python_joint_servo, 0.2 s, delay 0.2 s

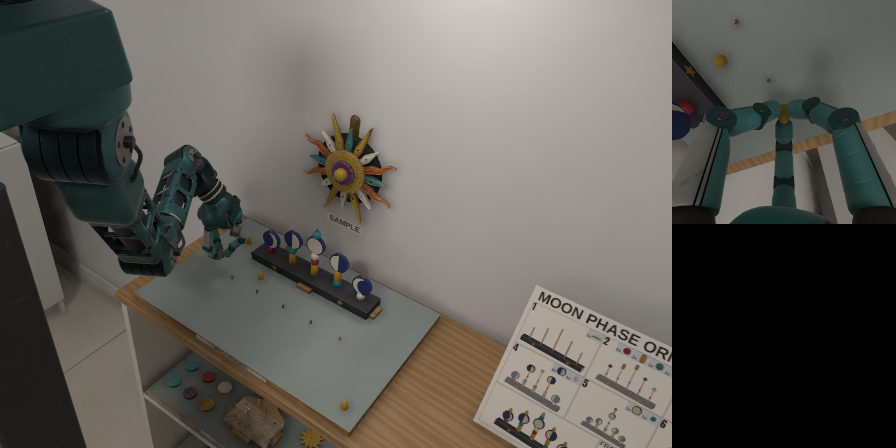R joints -29 23 80 -40 -99 -100, 488 147 108, -1 0 -100, -51 86 1, 9, tips 0 -12 151, 11 6 152, -12 7 152. Torso joints 803. Base. Camera -302 -552 952, 72 37 -58, 50 -86 8
arm.servo_j([-0.506, 0.395, 1.397, -0.701, -1.724, -1.743])
arm.gripper.move(0.009)
arm.move_thumb(0.000, -0.012, 0.151)
arm.move_index(0.011, 0.006, 0.152)
arm.move_middle(-0.012, 0.007, 0.152)
torso.move(0.803)
base.move(0.000, 0.000, 0.000)

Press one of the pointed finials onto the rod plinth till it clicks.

arm.servo_j([-0.332, 0.520, 1.318, -0.683, -1.649, -1.902])
arm.gripper.move(0.000)
arm.move_thumb(0.000, 0.000, 0.145)
arm.move_index(-0.006, -0.003, 0.141)
arm.move_middle(0.005, -0.003, 0.141)
